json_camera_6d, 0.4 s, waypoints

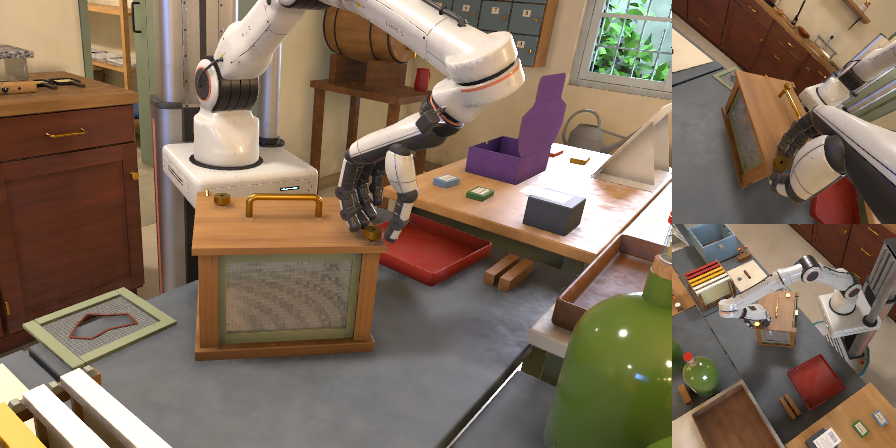R 61 2 881, -5 91 40, -79 -29 54, 42, tips 21 35 176, 30 98 178, 5 98 178, -18 99 173, -40 102 155. Base. Camera 1282, 8 -92 -38
{"arm": {"position": [0.061, 0.002, 0.881], "rotation": [-0.608, 0.290, -0.739, -0.792, -0.285, 0.539], "gripper": 0.042, "thumb": [0.021, 0.035, 0.176], "index": [0.030, 0.098, 0.178], "middle": [0.005, 0.098, 0.178], "ring": [-0.018, 0.099, 0.173], "little": [-0.040, 0.102, 0.155]}, "base": [0.000, 0.000, 0.000]}

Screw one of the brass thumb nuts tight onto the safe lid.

{"arm": {"position": [0.060, 0.001, 0.881], "rotation": [0.178, 0.407, -0.896, -0.981, 0.001, -0.194], "gripper": 0.042, "thumb": [0.021, 0.035, 0.176], "index": [0.030, 0.099, 0.178], "middle": [0.006, 0.098, 0.178], "ring": [-0.018, 0.098, 0.173], "little": [-0.039, 0.102, 0.155]}, "base": [0.000, 0.000, 0.000]}
